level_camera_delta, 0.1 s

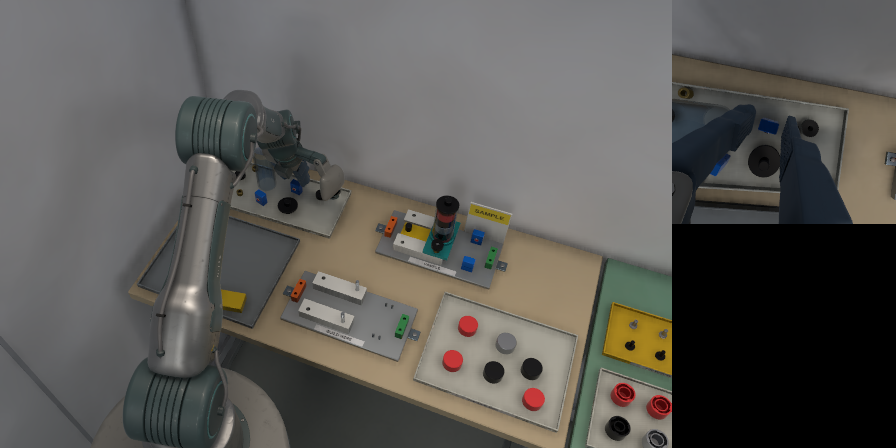R -104 1203 1058, 16 95 28, 87 -1 -48, 36. Base. Camera 1261, -2 79 61, 100 2 0

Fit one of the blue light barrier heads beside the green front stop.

R498510501508502496500 B500500500
